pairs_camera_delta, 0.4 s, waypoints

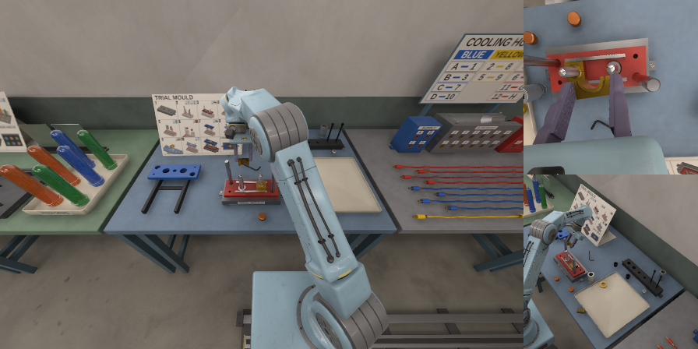R -87 -59 642, 2 98 19, -99 4 -11, 39. Base. Head 0 47. Camera 617, 0 -68 -73

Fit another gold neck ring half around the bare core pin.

position x=-16 y=+47 z=+44 rotation rx=-3.3 ry=+5.6 rz=+2.1 grip=-39 | head pan=-0.1 tilt=+0.0
